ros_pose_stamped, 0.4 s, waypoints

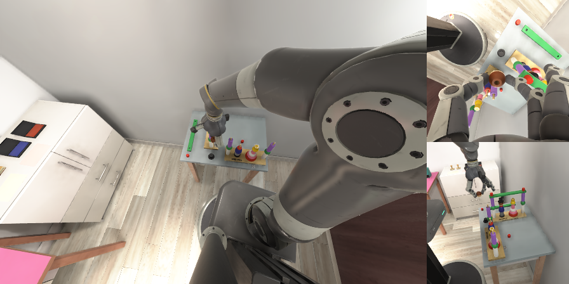R 336 282 265, 0 1 -100, 75 66 1, 32, tips 0 -30 175, 30 102 173, 0 25 178, -30 97 176. Camera 1 177 872, 46 15 -88, 31 -95 0
pose: {position: {x: 0.3362, y: 0.2816, z: 0.2652}, orientation: {x: 0.413, y: 0.911, z: 0.004, w: 0.000}}
gripper: {position: 0.0316}
thumb: {thumb_x: 0.0000, thumb_y: -0.0301, thumb_z: 0.1755}
index: {index_x: 0.0303, index_y: 0.1019, index_z: 0.1734}
middle: {middle_x: 0.0000, middle_y: 0.0248, middle_z: 0.1777}
ring: {ring_x: -0.0303, ring_y: 0.0974, ring_z: 0.1756}

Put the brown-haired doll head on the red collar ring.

pose: {position: {x: 0.3665, y: 0.1865, z: 0.2609}, orientation: {x: 0.378, y: 0.926, z: 0.000, w: -0.003}}
gripper: {position: 0.0167}
thumb: {thumb_x: 0.0000, thumb_y: -0.0207, thumb_z: 0.1728}
index: {index_x: 0.0303, index_y: 0.0958, index_z: 0.1758}
middle: {middle_x: 0.0000, middle_y: 0.0110, middle_z: 0.1736}
ring: {ring_x: -0.0303, ring_y: 0.0946, ring_z: 0.1766}
